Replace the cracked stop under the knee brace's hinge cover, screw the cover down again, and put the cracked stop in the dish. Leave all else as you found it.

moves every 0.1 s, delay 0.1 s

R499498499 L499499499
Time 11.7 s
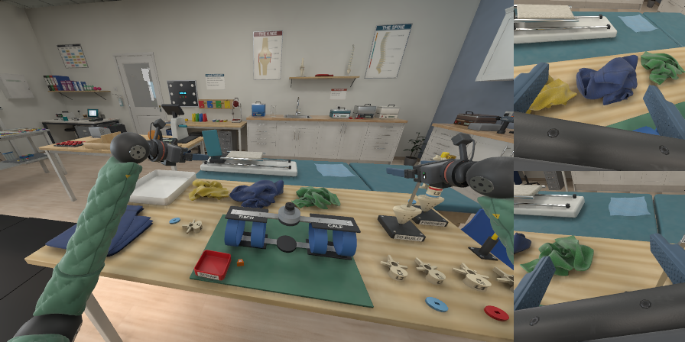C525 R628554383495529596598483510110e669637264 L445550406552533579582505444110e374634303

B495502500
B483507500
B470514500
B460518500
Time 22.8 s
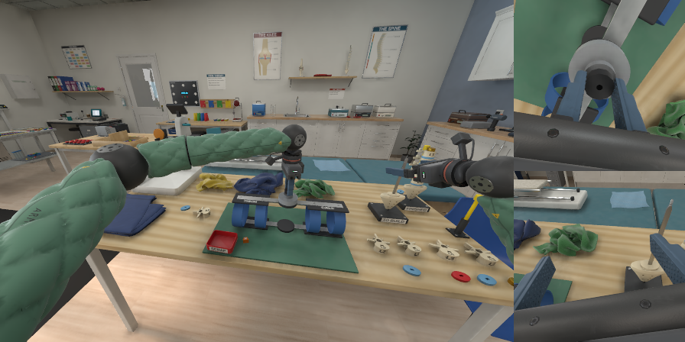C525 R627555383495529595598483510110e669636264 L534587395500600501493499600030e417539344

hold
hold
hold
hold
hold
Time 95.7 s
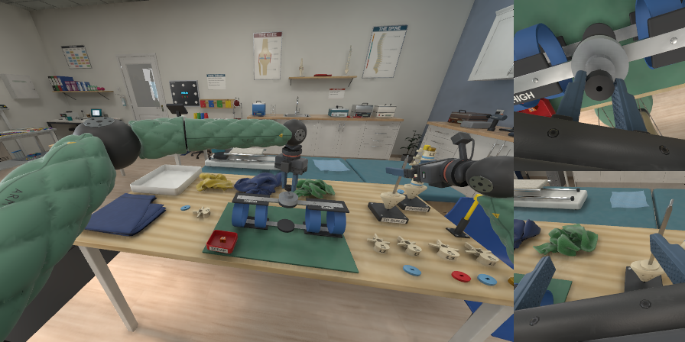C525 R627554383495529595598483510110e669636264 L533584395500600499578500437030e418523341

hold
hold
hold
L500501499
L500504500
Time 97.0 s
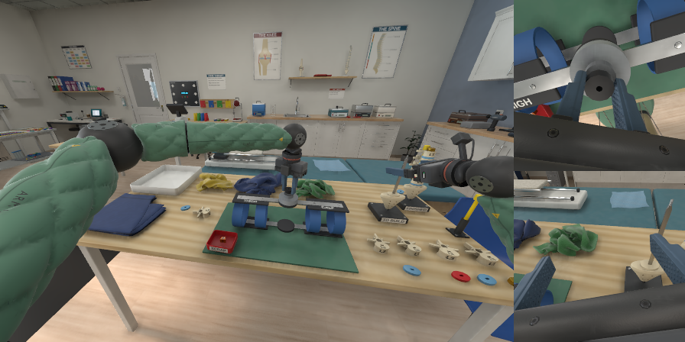C525 R627554383495529595598483510110e669636264 L534586395500600500573500432030e419525341

L500499499500539499500
L500499499500546499500
L500499499500548499500
L500499499500549499500
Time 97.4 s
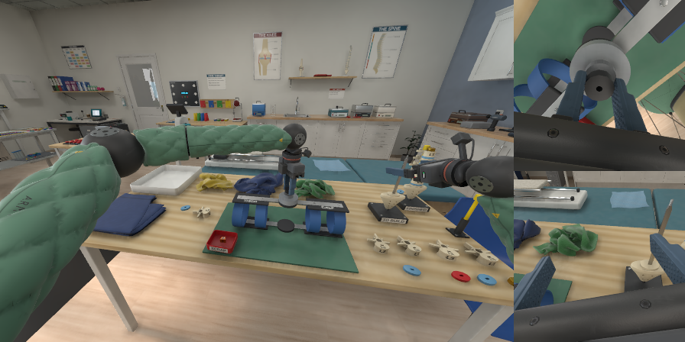C525 R627554383495529595598483510110e669636264 L534586395500600500526500404030e418529342

L500500498500549499500
L500499498500549499500
L500499499500550499500
L500499499499550500500
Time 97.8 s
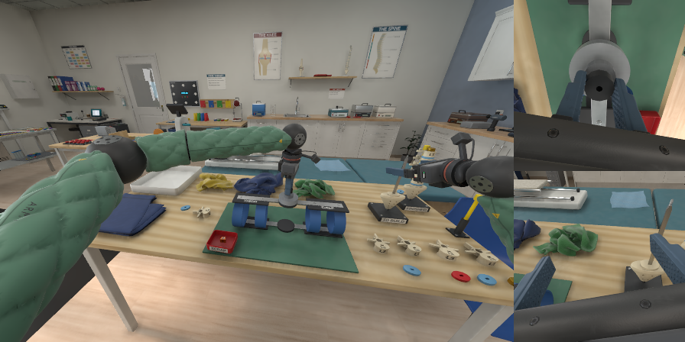C525 R627554383495529595598483510110e669636264 L534587395500600500455500411030e418533343

L500499499499550500500e507511503
L500499498500548499500
L500500498500549499500
L500499499500549500500
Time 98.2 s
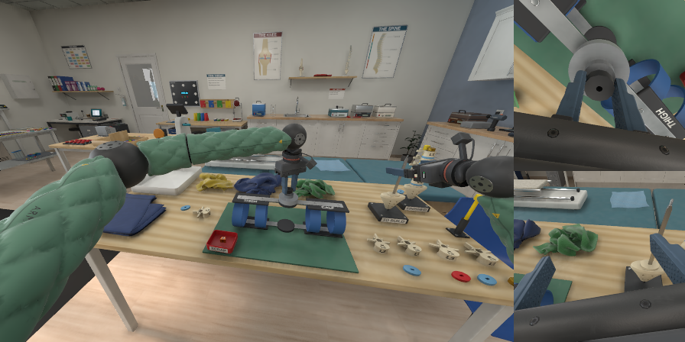C525 R627554383495529595598483510110e669636264 L534587395500600500407500464030e418537344

L500499499499549500500
L500499499499550500500
L500499499500548499500
L500499499500548499500
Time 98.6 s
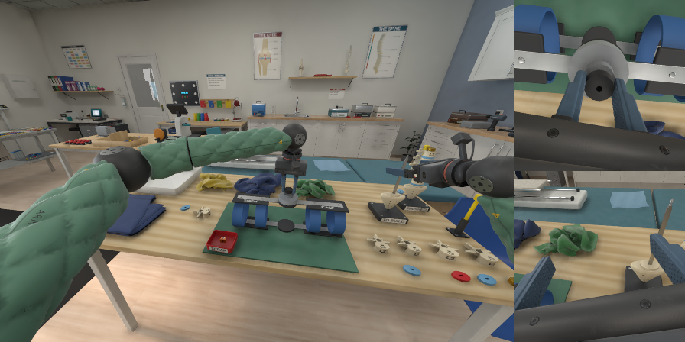C525 R627554383495529595598483510110e669636264 L534587395500600499411500545030e418541344

L500499498500541500500
L500499498500533500500
L500499499500520499500
hold
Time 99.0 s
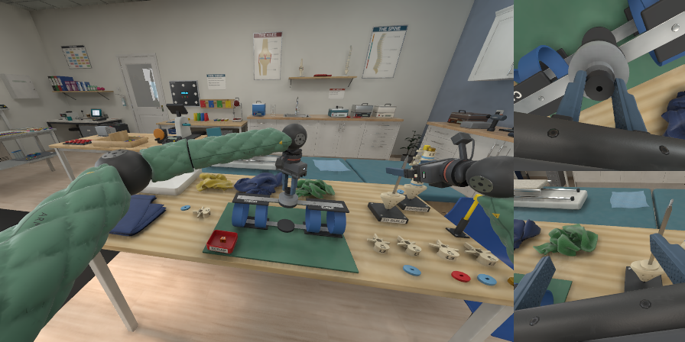C525 R627554383495529595598483510110e669636264 L534587395499600499441500581030e418543345

hold
hold
L499498499500500500500
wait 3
L499498498500500500512
hold
hold
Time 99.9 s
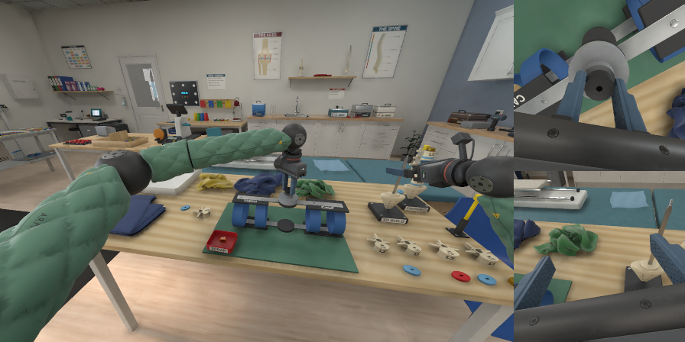C525 R627554383495529595598483510110e669636264 L533587395499600499442500581030e418543345

hold
hold
L500499499
L500499499500495500500
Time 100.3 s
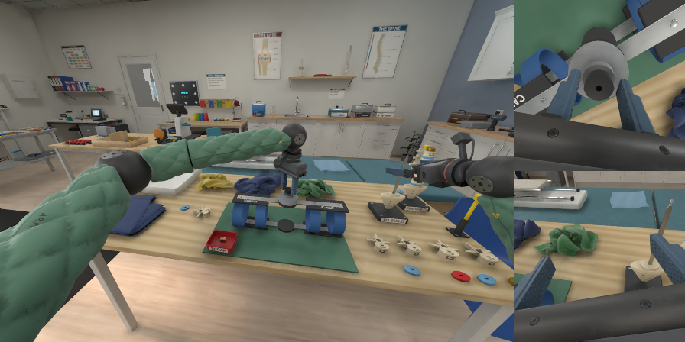C525 R627554383495529595598483510110e669636264 L533586395499600499442500581042e418543345

L500499499500482500500
L500499499500467500500
L500499498501456500500
L499498498501449500500
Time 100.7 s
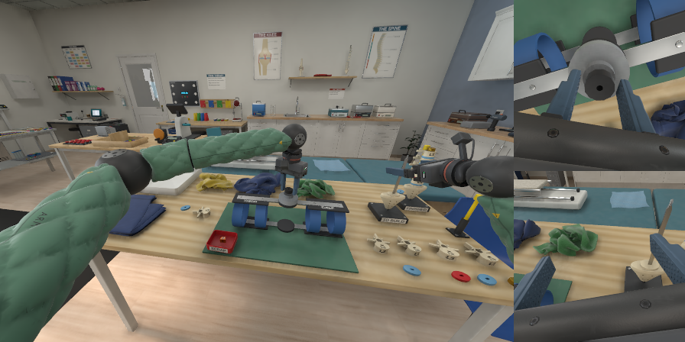C525 R627554383495529595598483510110e669636264 L534587395499600499417500556042e418542345

L499498499500447500500
L499499499500447500500
L500499498500448500500
L499498498500447500500
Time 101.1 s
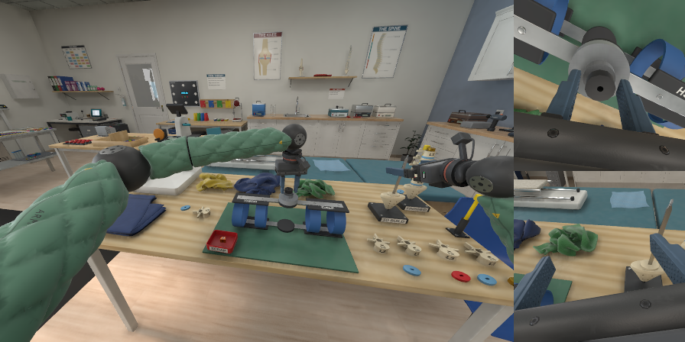C525 R627554383495529595598483510110e669636264 L534587395500600499402500480042e418540344

L499498499500447500500
L499498499501447500500
L500498499501446500500e507492500
L499498498500446500500
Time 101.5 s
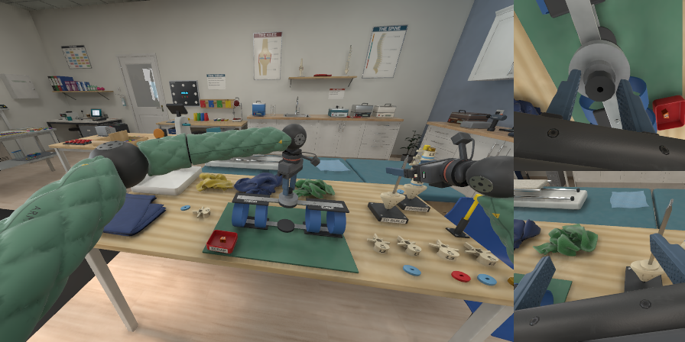C525 R627554383495529595598483510110e669636264 L534587395500600500446500416042e418537344

L499498498500446500500
L499498499500446500500
L499498499500447500500
L499498499500447500500
